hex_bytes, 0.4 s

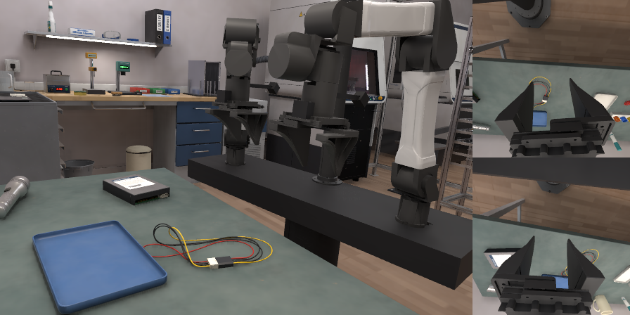R 37 155 889, -1 100 -5, 66 -3 -75, 62. L 165 156 654, -6 100 -3, 69 2 -72, 69. Camera 312, 1 23 97, 100 -6 0

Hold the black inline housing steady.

7C382B81A7208C38C48B96C07B688F8506D98C570A
